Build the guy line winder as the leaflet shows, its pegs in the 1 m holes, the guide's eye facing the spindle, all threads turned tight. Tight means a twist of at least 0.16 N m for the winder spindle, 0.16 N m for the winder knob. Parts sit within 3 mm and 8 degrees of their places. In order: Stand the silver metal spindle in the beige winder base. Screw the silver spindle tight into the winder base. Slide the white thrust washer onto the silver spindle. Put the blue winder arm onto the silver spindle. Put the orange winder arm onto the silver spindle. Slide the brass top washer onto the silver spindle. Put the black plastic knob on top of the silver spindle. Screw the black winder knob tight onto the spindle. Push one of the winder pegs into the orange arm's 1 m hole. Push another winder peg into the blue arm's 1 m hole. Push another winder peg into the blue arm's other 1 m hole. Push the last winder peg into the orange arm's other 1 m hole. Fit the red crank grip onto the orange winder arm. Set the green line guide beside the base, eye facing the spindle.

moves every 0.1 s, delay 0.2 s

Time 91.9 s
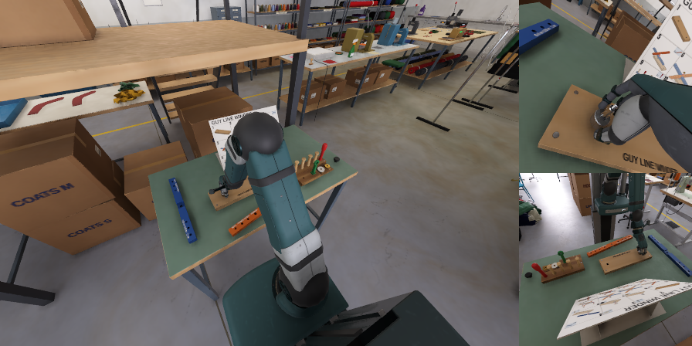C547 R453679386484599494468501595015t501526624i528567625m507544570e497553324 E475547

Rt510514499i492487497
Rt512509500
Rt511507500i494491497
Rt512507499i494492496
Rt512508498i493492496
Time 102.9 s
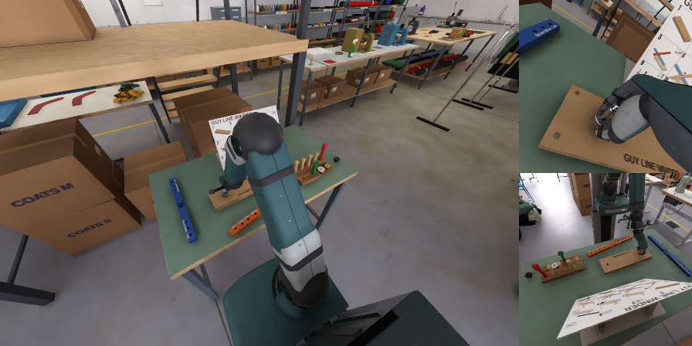C547 R452680385484599494468500595013t508527624i517565625m507544570e497553324 E475547

Rt500497500i503503500
Rt492499500i509501500
Rt485504500i514496500
Rt484508500i514492500
Rt490509500i509491499
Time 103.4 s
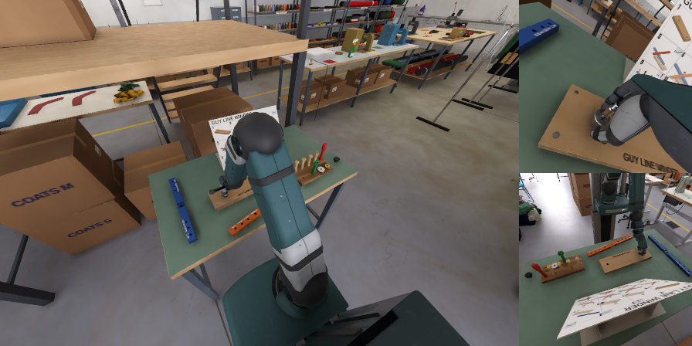C547 R453680386484599494468501595020t509523624i521570625m507544570e497553324 E475547

Rt500511500i501490499
Rt508513499i494488497
Rt511513499i493488497
Rt511508500i494492498
Rt511507500i494492497
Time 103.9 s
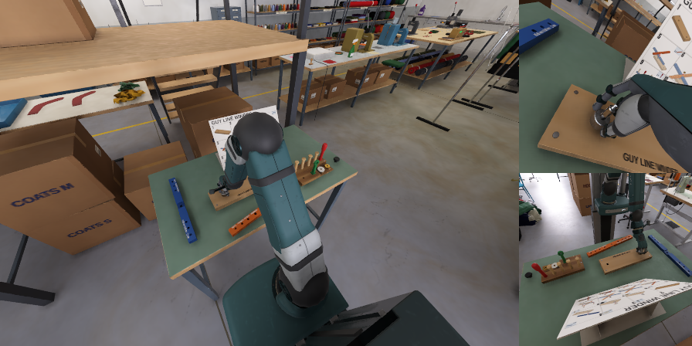C547 R453680386484599494468501595003t499534624i530559624m507544570e497553324 E475547

Rt512507499i493492497
Rt514507498i493492496
Rt516507498i493492496
Rt517508498i493492496
Rt518508498i494491496
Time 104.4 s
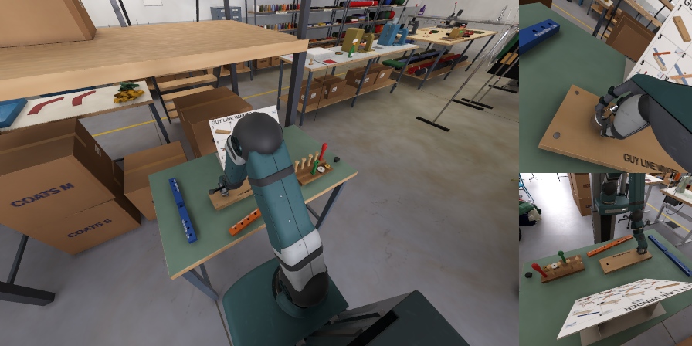C547 R452680385484599494468500595006t499532623i525562625m507544570e497553324 E475547

Rt518509498i494491496
Ri496490497
Rt511497501i496503500
Rt510494501i498506500
Rt508495501i500505500
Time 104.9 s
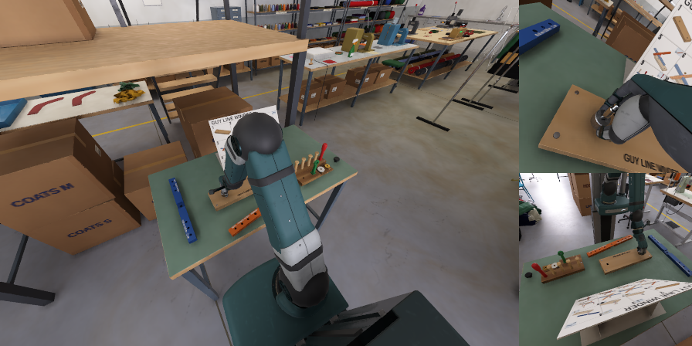C547 R452680385484599494468500595013t506527623i516566625m507544570e497553323 E475547

Rt497498500i506502500
Rt488502500i512498500
Rt484506500i515494500
Rt487509500i511492500
Rt496510500i504491499
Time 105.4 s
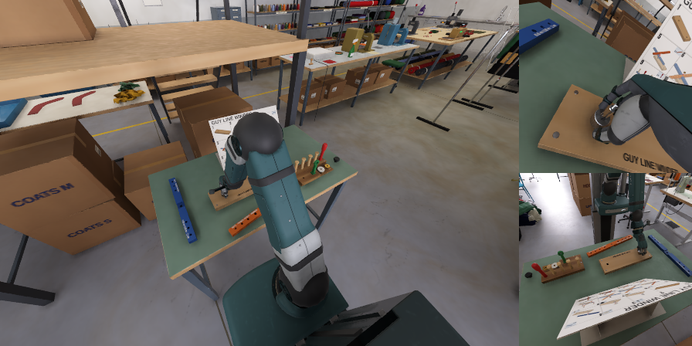C547 R453680386484599494468501595016t503525624i527568625m507544570e497553324 E475547

Rt505512499i497489498
Rt510513499i493487497
Rt512508500i494491498
hold
Rt512507499i494492497
Rt513507498i493492496
